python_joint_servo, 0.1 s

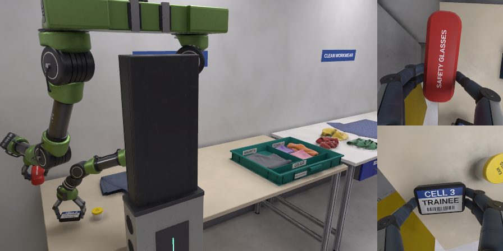R joints -57 21 52 12 -34 162, 373 251 58, 0 0 -100, -38 -92 0, 86, tips 0 -51 145, 12 52 146, -12 52 147. L joints 24 21 71 44 -96 56, 621 356 183, 34 -3 -94, -9 -100 0, 52, tips 0 34 145, 12 -35 147, -12 -35 146. Torso joints 836. Base. Camera -859 353 815, 82 -50 -28, -52 -86 0
right.servo_j([-0.995, 0.360, 0.908, 0.208, -0.587, 2.826])
right.gripper.move(0.086)
right.move_thumb(0.000, -0.051, 0.145)
right.move_index(0.012, 0.052, 0.146)
right.move_middle(-0.012, 0.052, 0.147)
left.servo_j([0.423, 0.370, 1.231, 0.766, -1.679, 0.984])
left.gripper.move(0.052)
left.move_thumb(0.000, 0.034, 0.145)
left.move_index(0.012, -0.035, 0.147)
left.move_middle(-0.012, -0.035, 0.146)
torso.move(0.836)
base.move(0.000, 0.000, 0.000)

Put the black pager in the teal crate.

right.servo_j([-0.994, 0.358, 0.923, 0.204, -0.601, 2.831])
right.gripper.move(0.071)
right.move_thumb(0.000, -0.027, 0.144)
right.move_index(0.012, 0.031, 0.146)
right.move_middle(-0.012, 0.032, 0.146)
left.servo_j([0.423, 0.369, 1.232, 0.767, -1.679, 0.983])
left.gripper.move(0.037)
left.move_thumb(0.000, 0.008, 0.138)
left.move_index(0.012, -0.011, 0.140)
left.move_middle(-0.012, -0.011, 0.140)
